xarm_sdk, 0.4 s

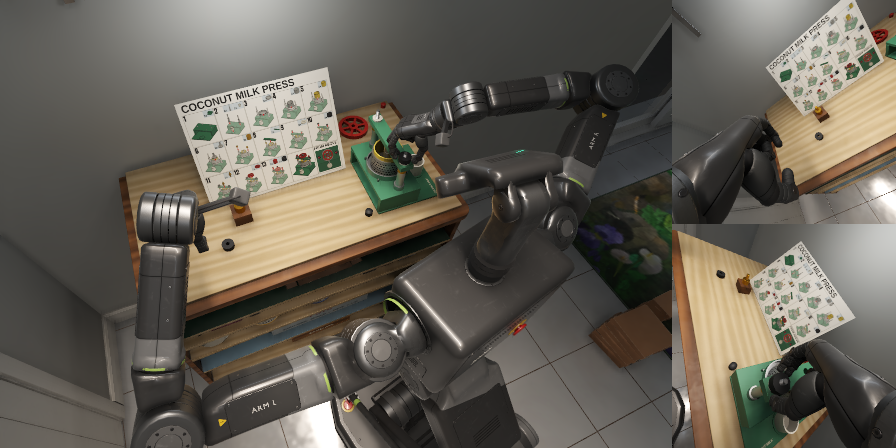R 375 -165 211, 0 0 -100, 87 49 0, 36, tips 15 22 125, 24 72 126, 6 73 126, -10 41 64, -22 40 57. L 372 369 320, -1 0 -100, -98 18 1, 21, tips 17 -22 107, 17 -72 108, 6 -43 74, -10 -40 66, -22 -39 60. Base. Camera -113 398 977, 45 -32 -83, -57 -82 1
right.set_servo_cartesian([374.8, -165.4, 211.1, -179.8, 0.1, 119.3])
right.set_gripper_position(315)
right.move_thumb(15.1, 21.5, 124.7)
right.move_index(23.5, 71.8, 125.6)
right.move_middle(6.3, 72.5, 126.0)
right.move_ring(-10.1, 40.7, 64.1)
right.move_little(-21.8, 39.8, 57.1)
left.set_servo_cartesian([372.1, 368.9, 320.3, 179.7, -0.1, -100.6])
left.set_gripper_position(182)
left.move_thumb(16.6, -21.9, 106.8)
left.move_index(16.7, -71.7, 107.8)
left.move_middle(6.2, -43.3, 74.0)
left.move_ring(-10.0, -39.8, 65.9)
left.move_little(-21.6, -38.6, 59.8)
base.move(0.0, 0.0, 0.0)

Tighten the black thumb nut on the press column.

right.set_servo_cartesian([375.5, -166.1, 210.8, -179.7, 0.2, 161.9])
right.set_gripper_position(318)
right.move_thumb(15.1, 21.8, 124.7)
right.move_index(23.5, 71.6, 125.6)
right.move_middle(6.1, 73.2, 126.0)
right.move_ring(-10.0, 40.4, 65.5)
right.move_little(-21.5, 39.5, 58.7)
left.set_servo_cartesian([372.0, 369.0, 320.3, 179.7, -0.1, -100.6])
left.set_gripper_position(184)
left.move_thumb(16.6, -22.0, 106.8)
left.move_index(17.0, -72.0, 107.9)
left.move_middle(6.3, -43.3, 74.1)
left.move_ring(-10.1, -39.8, 65.8)
left.move_little(-21.3, -38.6, 59.9)
base.move(0.0, -0.1, 0.0)
